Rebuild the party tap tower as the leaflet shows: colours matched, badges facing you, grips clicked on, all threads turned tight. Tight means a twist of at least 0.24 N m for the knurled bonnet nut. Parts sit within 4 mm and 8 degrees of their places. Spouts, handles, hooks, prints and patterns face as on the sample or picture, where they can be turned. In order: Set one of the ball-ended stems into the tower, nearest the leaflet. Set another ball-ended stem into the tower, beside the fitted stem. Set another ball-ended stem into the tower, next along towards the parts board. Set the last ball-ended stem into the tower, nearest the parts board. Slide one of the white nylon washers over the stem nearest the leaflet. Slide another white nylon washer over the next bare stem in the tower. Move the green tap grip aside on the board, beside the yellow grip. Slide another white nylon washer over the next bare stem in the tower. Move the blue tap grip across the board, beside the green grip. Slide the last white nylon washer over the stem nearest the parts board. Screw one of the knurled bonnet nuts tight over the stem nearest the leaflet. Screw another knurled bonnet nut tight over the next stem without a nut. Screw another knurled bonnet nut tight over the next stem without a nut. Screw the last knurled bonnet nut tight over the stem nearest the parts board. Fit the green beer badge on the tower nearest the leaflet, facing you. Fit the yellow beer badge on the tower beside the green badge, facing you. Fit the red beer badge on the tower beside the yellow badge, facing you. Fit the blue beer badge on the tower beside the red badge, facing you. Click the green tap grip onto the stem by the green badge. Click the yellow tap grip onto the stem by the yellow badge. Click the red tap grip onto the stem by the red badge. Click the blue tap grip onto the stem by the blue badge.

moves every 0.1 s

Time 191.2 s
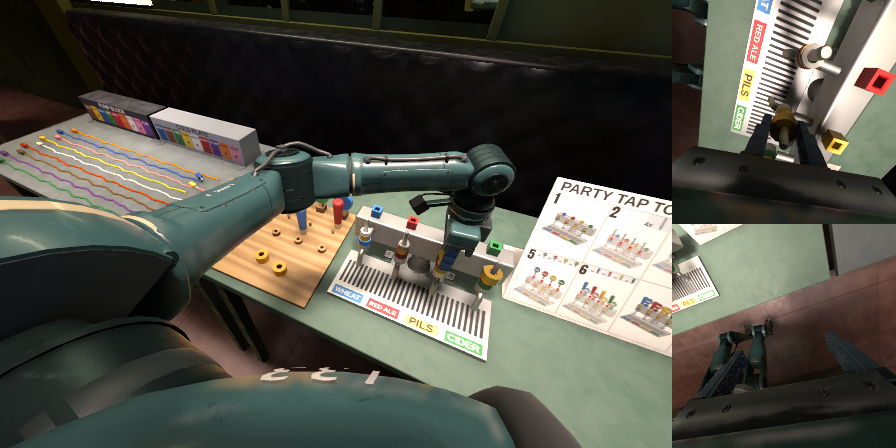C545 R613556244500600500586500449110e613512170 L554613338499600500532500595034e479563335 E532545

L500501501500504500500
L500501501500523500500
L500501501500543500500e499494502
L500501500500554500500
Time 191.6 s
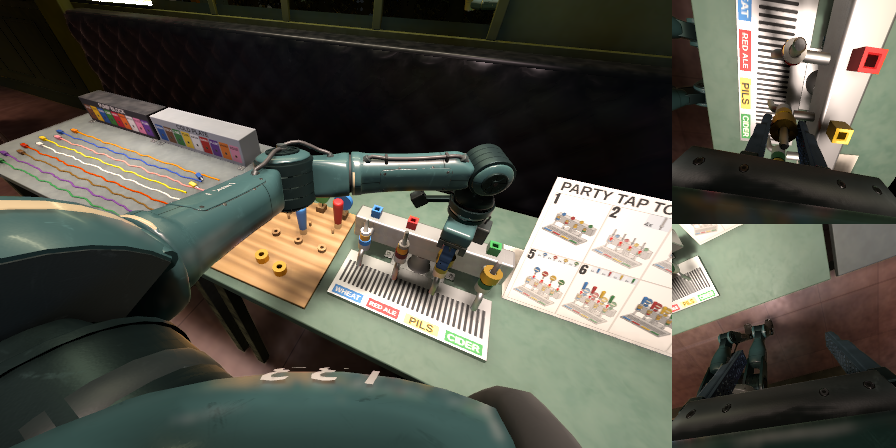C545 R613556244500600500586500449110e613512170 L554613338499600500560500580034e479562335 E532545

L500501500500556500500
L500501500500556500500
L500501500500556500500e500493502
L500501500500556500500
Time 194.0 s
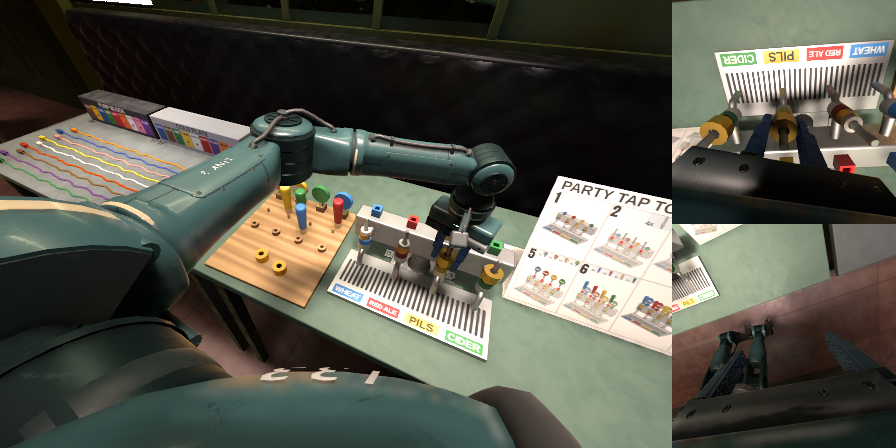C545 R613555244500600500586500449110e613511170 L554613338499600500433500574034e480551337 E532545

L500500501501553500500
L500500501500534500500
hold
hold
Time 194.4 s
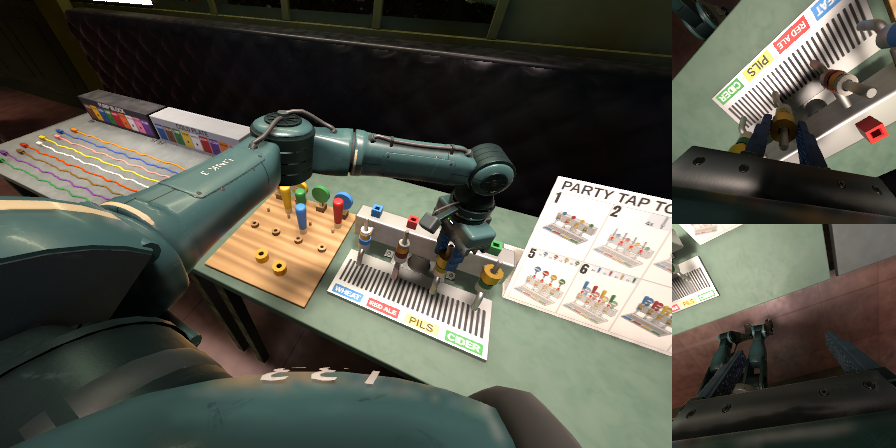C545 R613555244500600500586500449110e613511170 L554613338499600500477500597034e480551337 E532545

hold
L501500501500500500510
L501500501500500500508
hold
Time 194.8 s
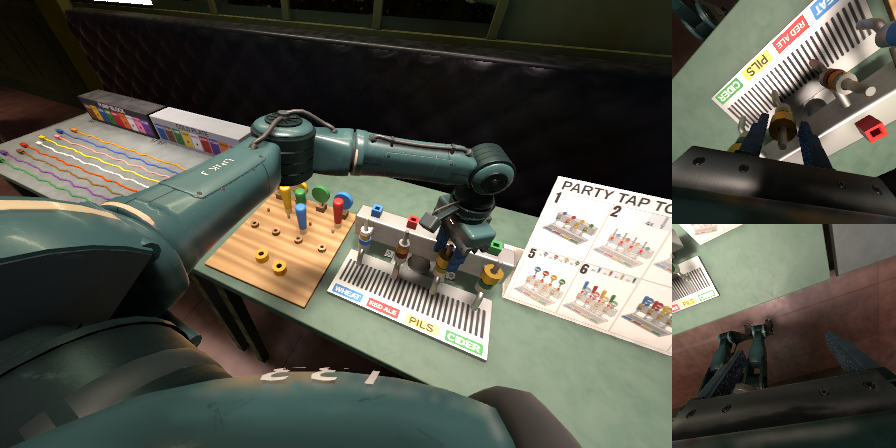C545 R613555244500600500586500449110e613511170 L554613338499600500477500597042e480551337 E532545

hold
L500500499501488500500e500496500
L500500499501466500500
L500500500500450500500
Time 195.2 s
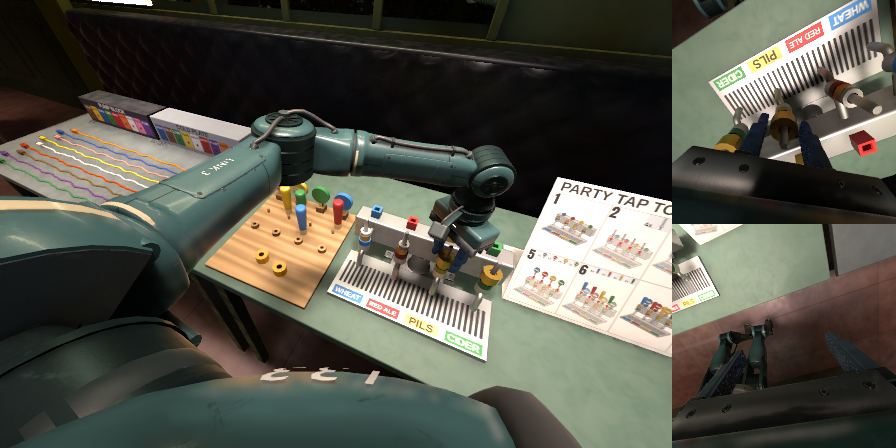C545 R613556244500600500586500449110e613512170 L554614338499600501456499590042e480551337 E532545

L499501500499444500500
L500500500500444500500e499501500
L500500500500444500500
L500499500500444500500
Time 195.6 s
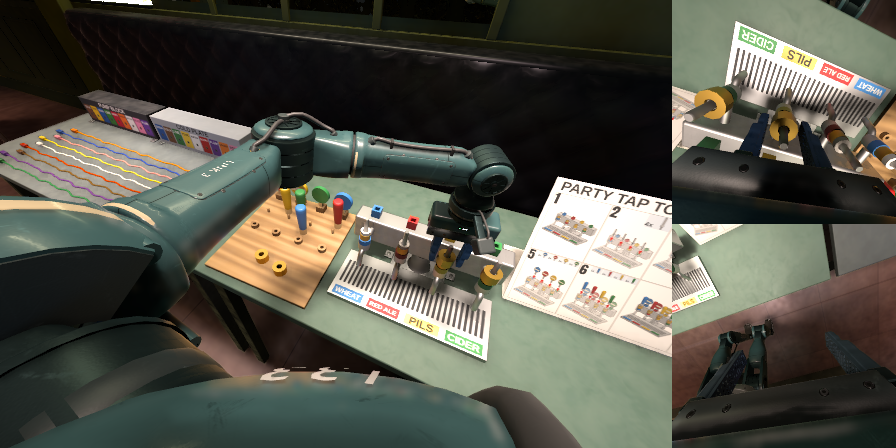C545 R613556244500600500586500449110e613512170 L554614338499600500402499520042e480552337 E532545

L500500500500443500500e498501500
L500500500500443500500
L500500500500444500500
L500500500500444500500
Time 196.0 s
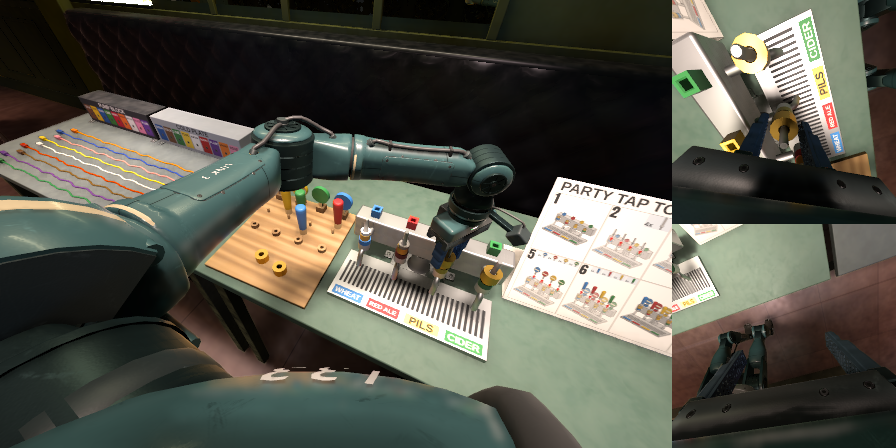C545 R613556244500600500586500449110e613512170 L554614338500600500419500442042e479553337 E532545

L500500500500444500500e499501500
L500500500500443500500
L500500500500443500500
L500500500500444500500
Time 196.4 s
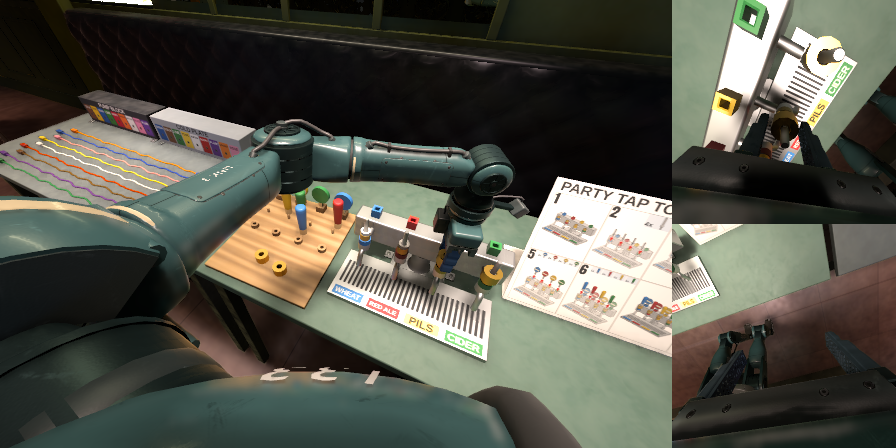C545 R613556244500600500586500449110e613512170 L554613338500600501487500401042e479555337 E532545

L500501500500444500500e502504499
L500500500500443500500
L500500500500443500500
L500500500500444500500e501503499
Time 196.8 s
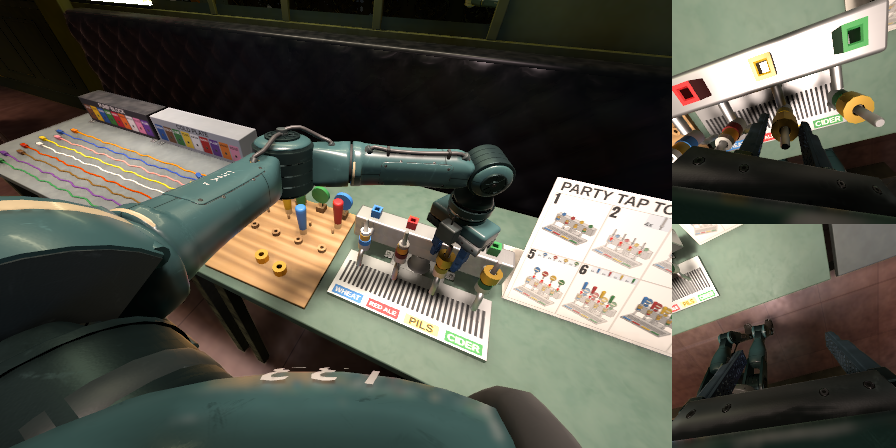C545 R613556244500600500586500449110e613512170 L554614338500600501564501423042e479557336 E532545

L500500500500444500500
L500500500500444500500
L500501500500443500500e500505499
L500500500500443500500
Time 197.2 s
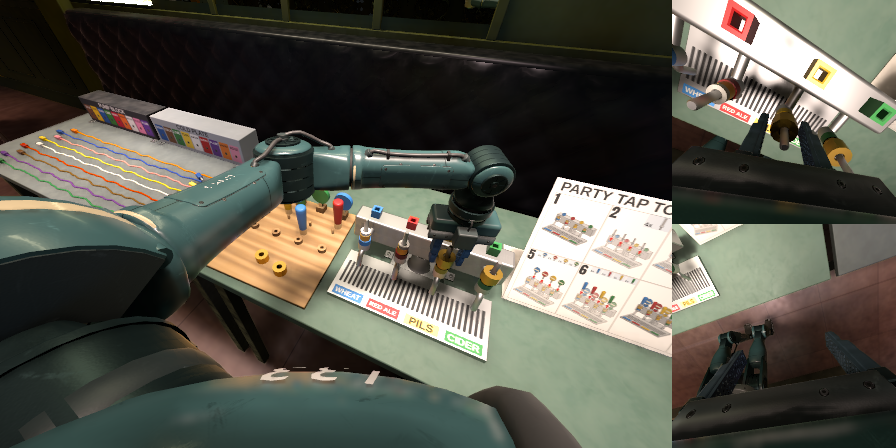C545 R613556244500600500586500449110e613512170 L554614338499600501600501495042e479559336 E532545

L500500500500444500500
L500500500500444500500e499504499
L500500500500443500500
L500500500501443500500
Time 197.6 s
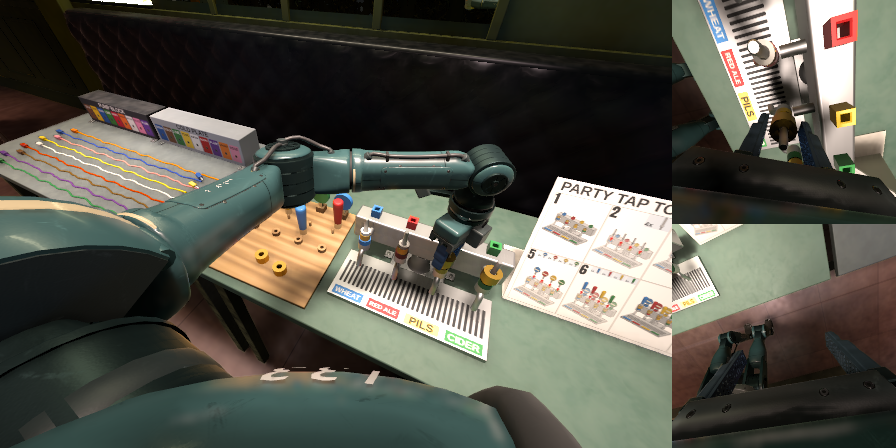C545 R613556244500600500586500449110e613512170 L554614338499600500572500570042e479560335 E532545

L500500500501444500500e499506498
L500500500500456500500
L500500500500478500500
L500500500500494500500
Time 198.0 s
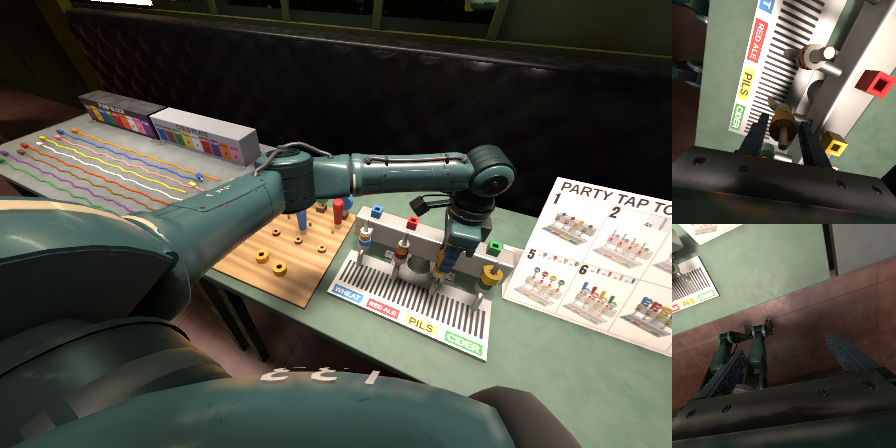C545 R613556244500600500586500449110e613512170 L554614338499600501529500596042e480563334 E532545

hold
L500500500500500500481
hold
hold
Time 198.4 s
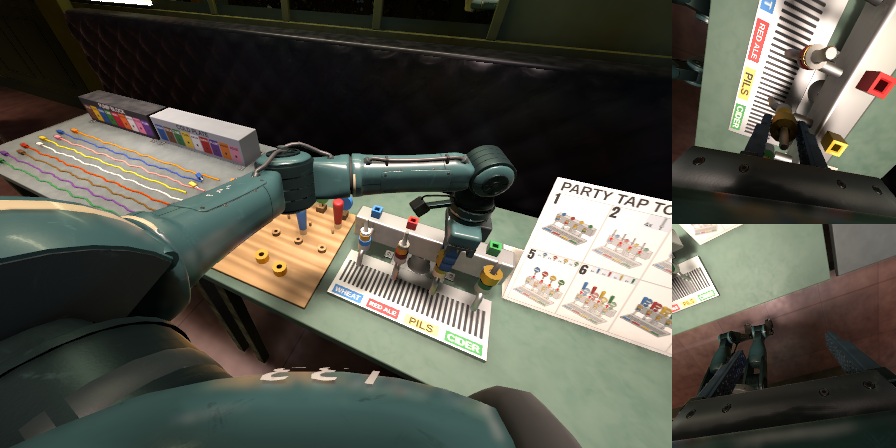C545 R613556244500600500586500449110e613512170 L554614338499600500529500596034e480563334 E532545

hold
hold
hold
L500500501500513500500
L500500501500535500500e500494502
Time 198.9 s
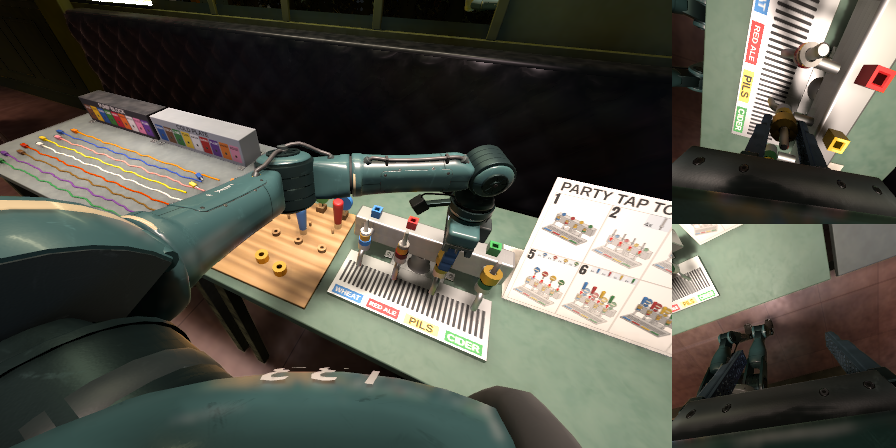C545 R613556244500600500586500449110e613512170 L554614338499600500541500591034e480563334 E532545

L500500501500550500500
L500500501500556500500
L500500500500557500500
L500500500500557500500e500493502
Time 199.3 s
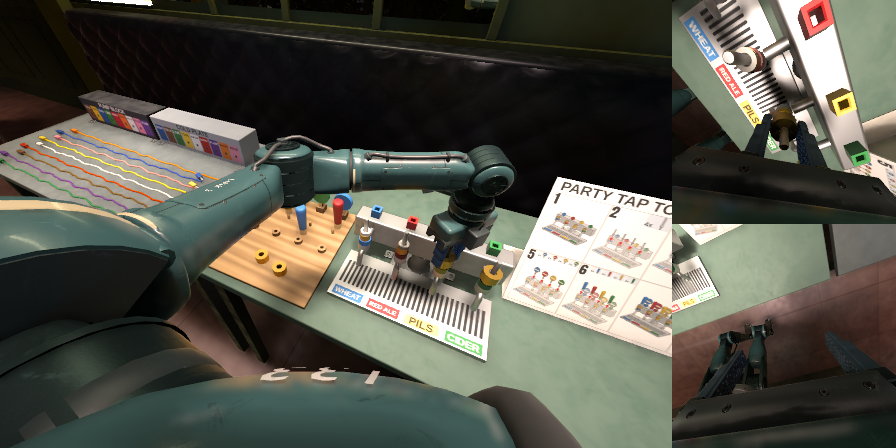C545 R613556244500600500586500449110e613512170 L554614338499600501594500533034e479560335 E532545

L500500500500557500500
L500500500500557500500
L499500500500557500500
L499500500500557500500e500493502
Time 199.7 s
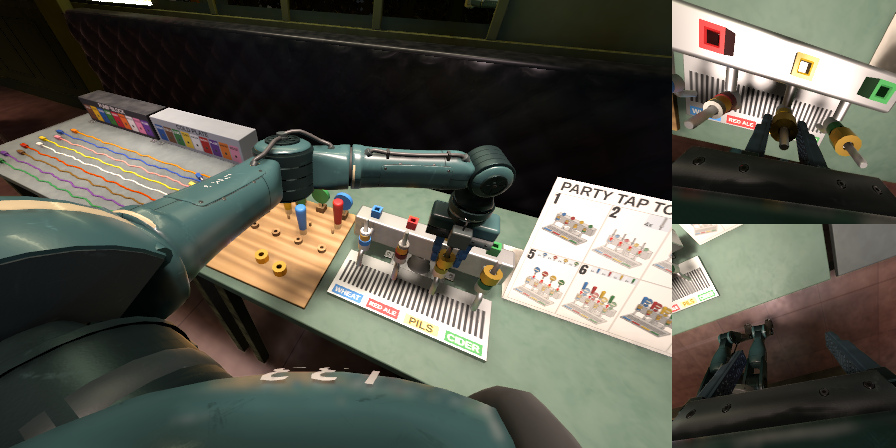C545 R613556244500600500586500449110e613512170 L554614338500600501588501453034e479558336 E532545

L499500500500557501500
L499500500500557501500
L499500500500557501500
L499500500500557501500
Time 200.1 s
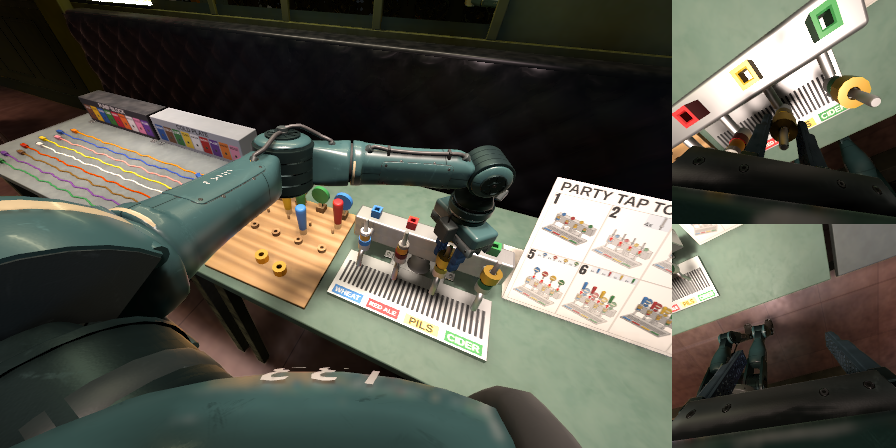C545 R613556244500600500586500449110e613512170 L554614338500600501524501403034e479556336 E532545

L499500500500557501500e501493501
L499499501500557501500
L499499501500556501500
L499499501500556501500
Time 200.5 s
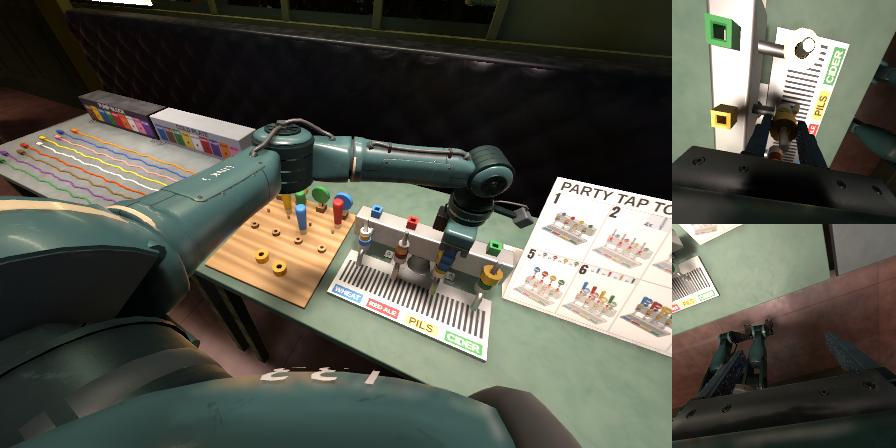C545 R613556244500600500586500449110e613512170 L554614338500600500445500416034e479554337 E532545

L499499501500557501500
L499499501500557501500e500493501
L499499501501557501500
L499499501501557501500
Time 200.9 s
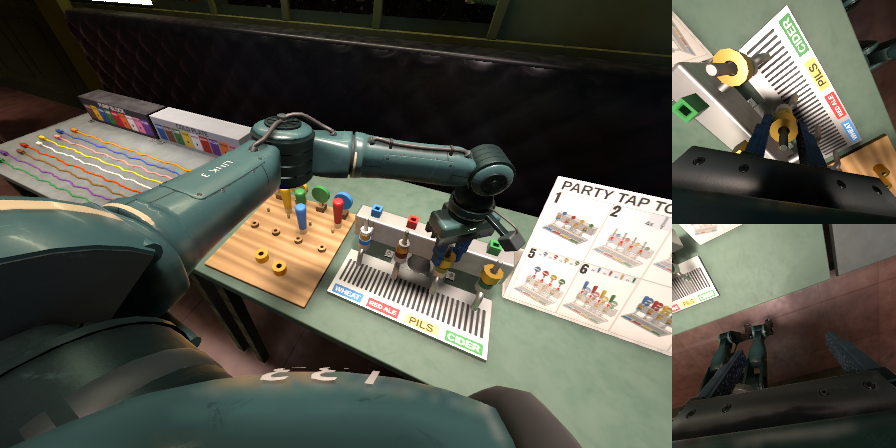C545 R613555244500600500586500449110e613512170 L554613338500600500401500484034e479552337 E532545

L499499501501557500500
L500499501501557500500
L500499501501557500500e501495500
L500499501501556500500
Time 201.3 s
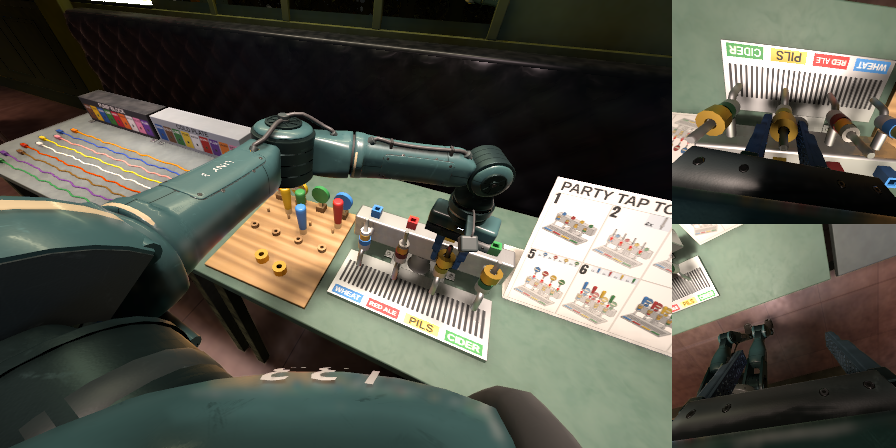C545 R613556244500600500586500449110e613512170 L554614338500600500421500562034e480552337 E532545

L500499501501557500500
L500499501501557500500
L500499501501544500500
L500499501501522500500
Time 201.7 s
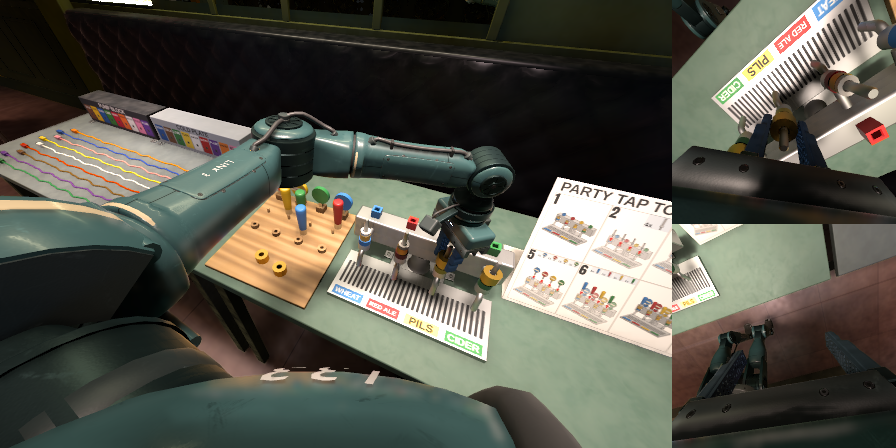C545 R613556244500600500586500449110e613512170 L554614338499600500479500598034e480552337 E532545

hold
L500499501501501500500
hold
hold
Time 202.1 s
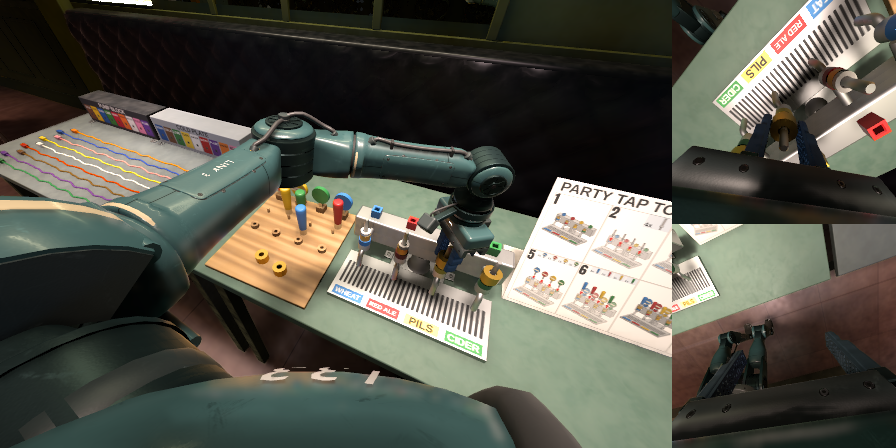C545 R613556244500600500586500449110e613512170 L554614338499600500481500598034e480552337 E532545

L500499501501500500510
L500499501501500500508
L500500500500500500500
L500500499
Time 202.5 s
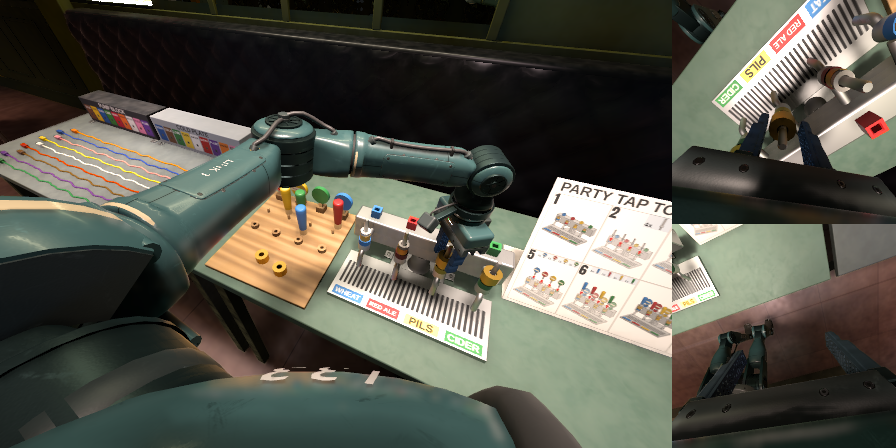C545 R613556244500600500586500449110e613512170 L554614338499600501482499598042e480552337 E532545

L500500499500487500500e501498500
L500500499500466500500
L500500500500450500500
L500500500500444500500e501502500
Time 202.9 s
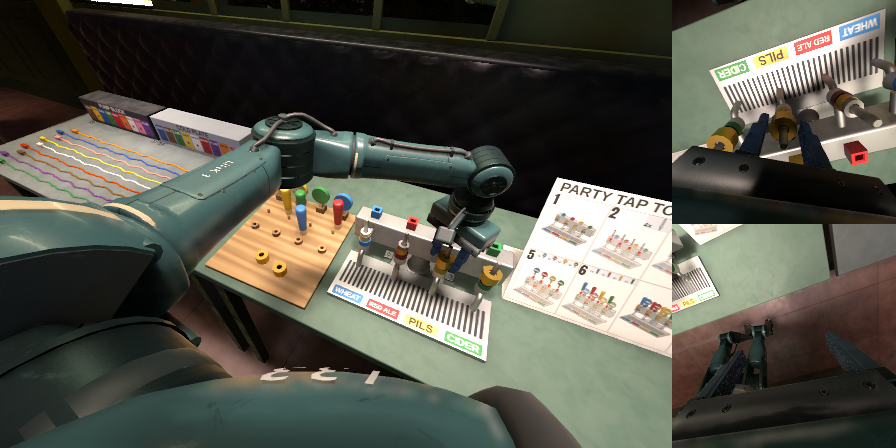C545 R613556244500600500586500449110e613512170 L554614338499600500435499576042e480552337 E532545

L500501500500443500500
L500500500500444500500
L500500500500444500500e500500500
L500500500500443500500
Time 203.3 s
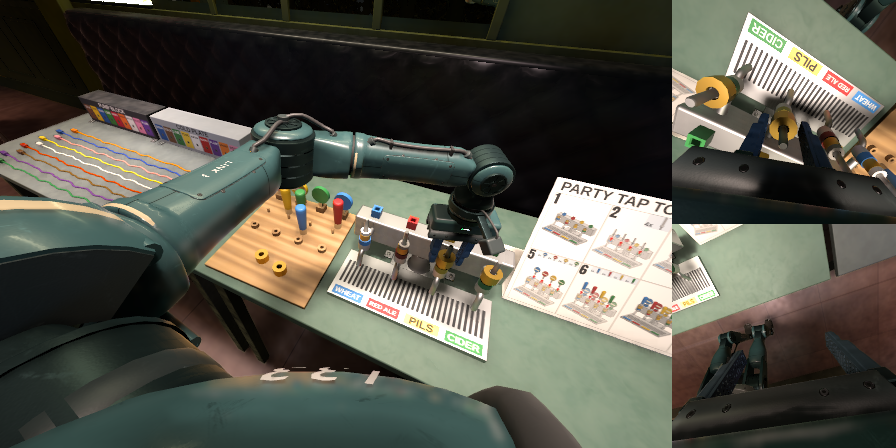C545 R613556244500600500586500449110e613512170 L554614338499600500400499504042e480552337 E532545

L500500500500443500500
L500500500500444500500
L500500500501444500500e500501500
L500500500500444500500
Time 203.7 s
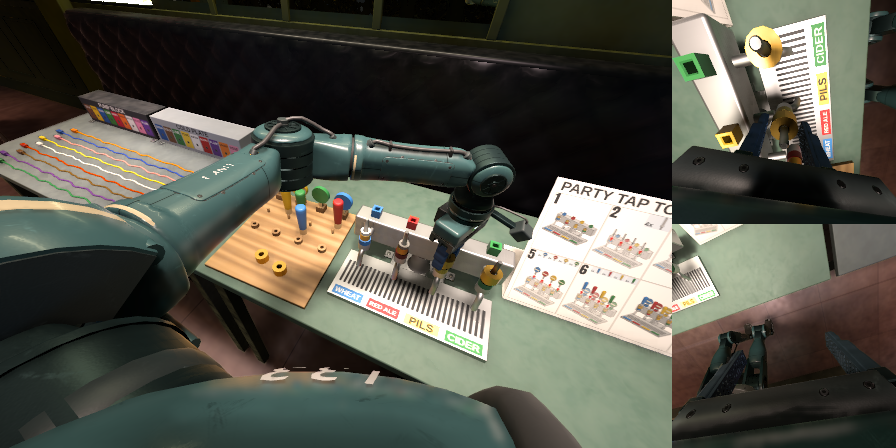C545 R613555244500600500586500449110e613512170 L554614338500600501429500429042e479553337 E532545

L500500500500444500500
L500500500500443500500
L500500500500443500500e501503499
L500500500500444500500
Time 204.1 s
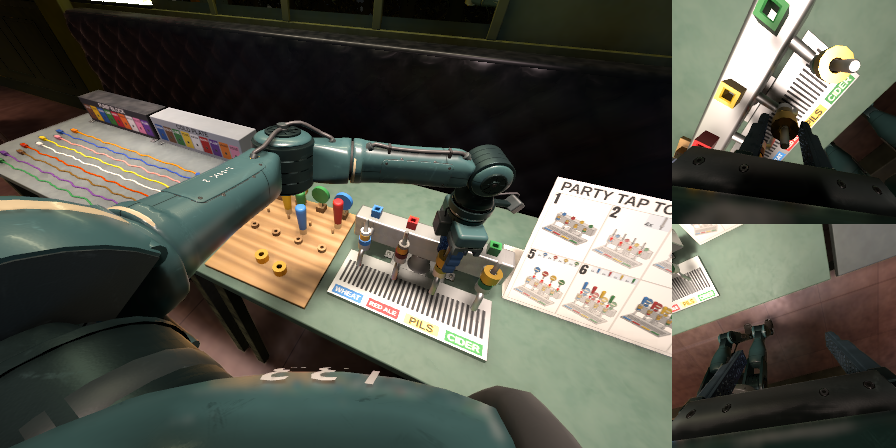C545 R613556244500600500586500449110e613512170 L554614338499600501504501400042e479555336 E532545

L500500500500444500500e499500500
L500500500500443500500
L500500500500443500500
L500500500500444500500
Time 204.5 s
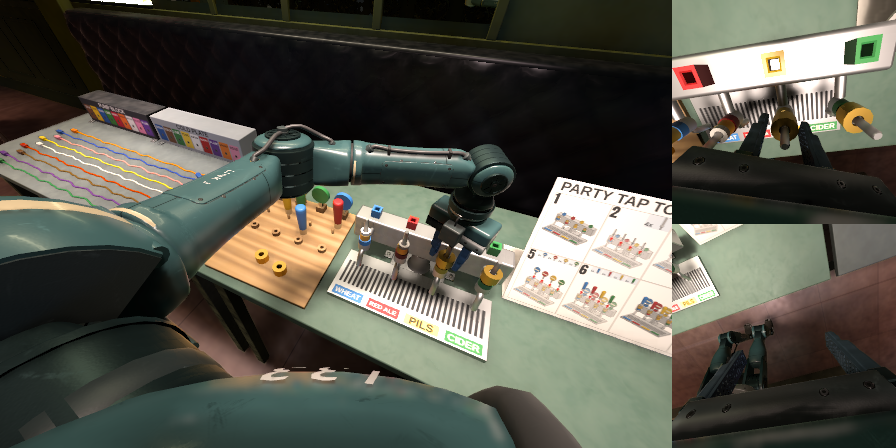C545 R613556244500600500586500449110e613512170 L554614338499600501576501435042e479556336 E532545

L500500500500444500500
L500500500500443500500e499504499
L500500500500443500500
L500500500500444500500
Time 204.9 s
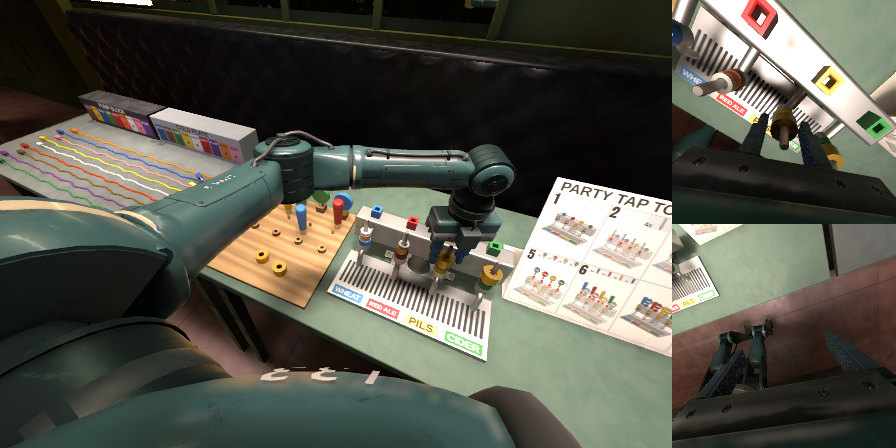C545 R613556244500600500586500449110e613512170 L554614338499600500599501511042e479559336 E532545

L500501500500444500500e499505499
L500500500501443500500
L500500500501443500500
L500500500500444500500e499504499
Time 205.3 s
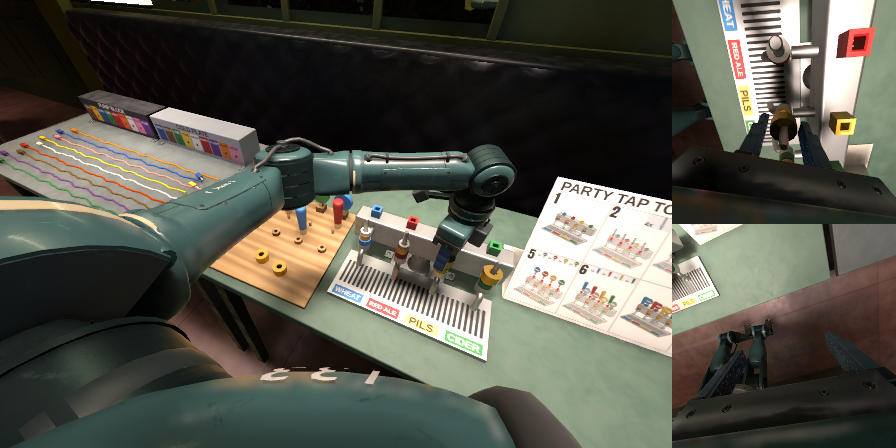C545 R613556244500600500586500449110e613512170 L554614338499600501559500581042e479561335 E532545

L500500500500456500500
L500500500500478500500
L500500500500494500500
hold
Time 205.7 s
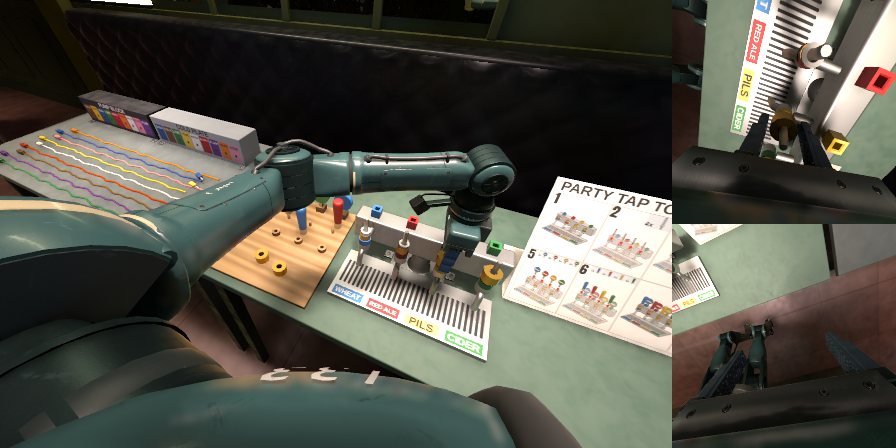C545 R613555244500600500586500449110e613512170 L554613338499600500533500595042e479562335 E532545

L500500500500500500481
hold
hold
L500500501
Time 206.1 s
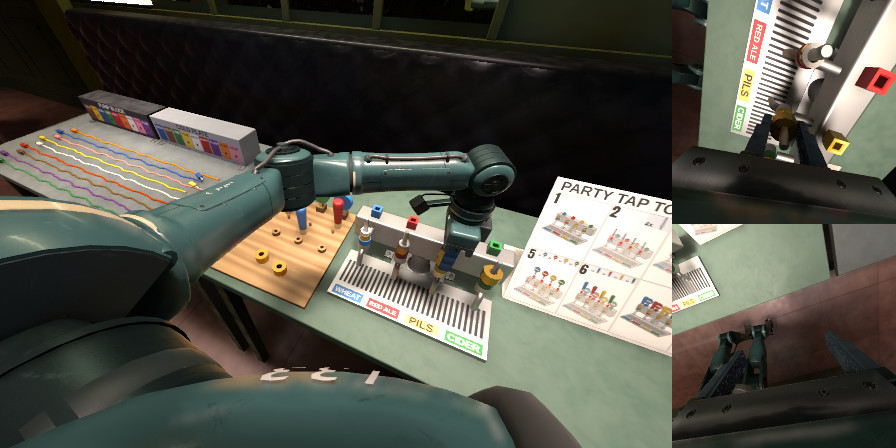C545 R613555244500600500586500449110e613512170 L554614338499600500533500595034e480562335 E532545

L500500501500513500500
L500500501500534500500
L500500501500550500500
L500500501500556500500e499492502
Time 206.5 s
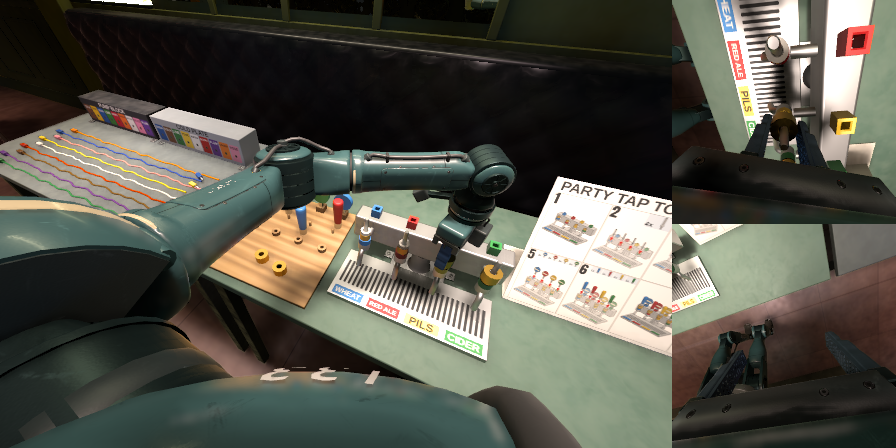C545 R613555244500600500586500449110e613512170 L554614338499600500576500565034e480561335 E532545

L500500500500557500500
L500500500500556500500
L500500500500556500500
L500500500500557500500e499493502
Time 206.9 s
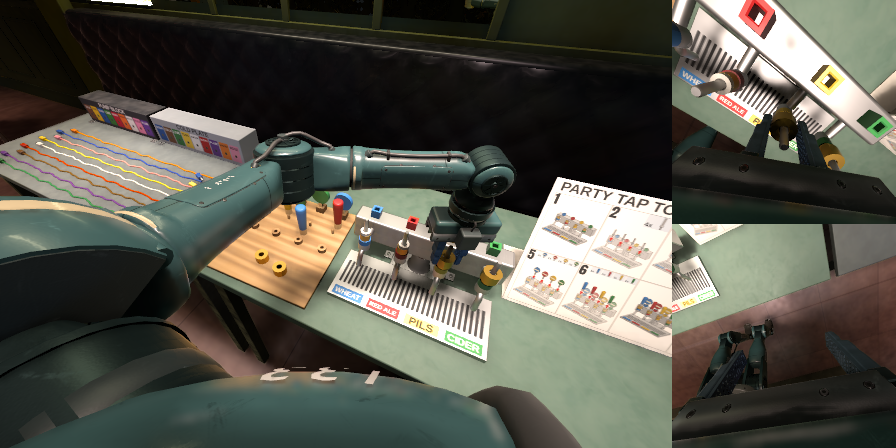C545 R613556244500600500586500449110e613512170 L554614338499600501599501489034e479559336 E532545

L499500500500557500500
L499500500500556500500
L499499500500556500500
L499499500500556500500
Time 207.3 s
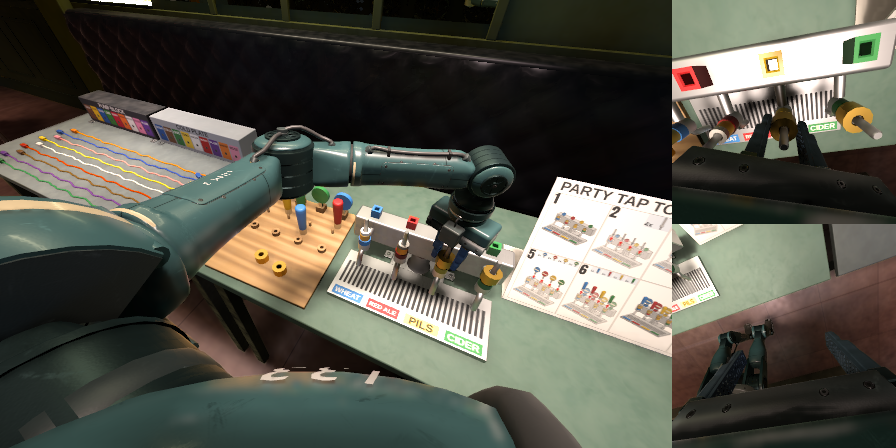C545 R613556244500600500586500449110e613512170 L554614338500600501560501420034e479557336 E532545

L499499500500557500500e500493502
L499499500500557501500
L499499500500557501500
L499499501500556501500
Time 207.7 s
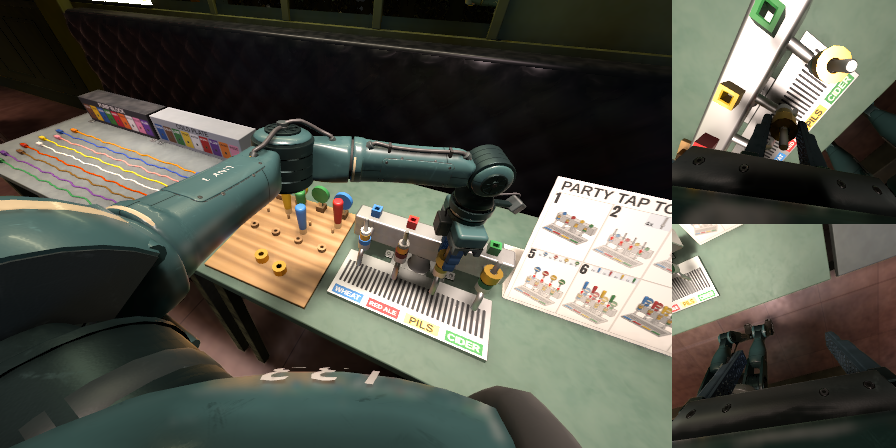C545 R613555244500600500586500449110e613512170 L554614338500600501482501402034e479555337 E532545

L499499501500556501500
L499499501500556501500e501495500
L499499501500556501500
L499499501500556501500
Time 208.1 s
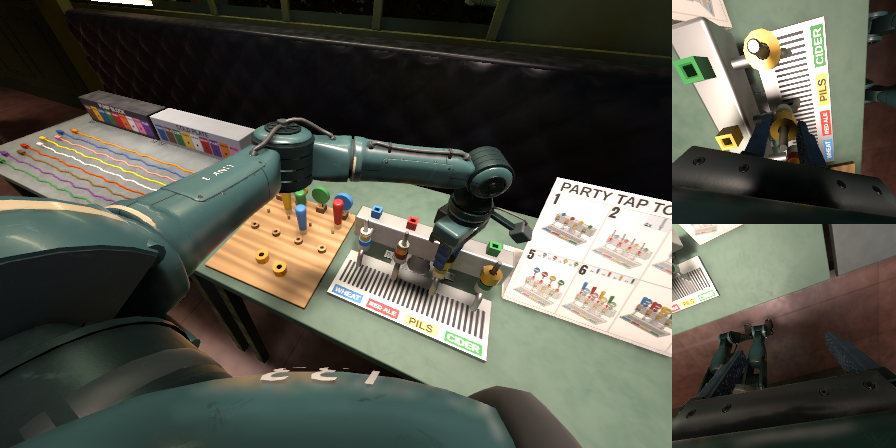C545 R613556244500600500586500449110e613512170 L554614338500600500416500446034e479554337 E532545

L499499501500557501500e500494501
L499499501500557501500
L499499501501556501500
L499499501501556501500
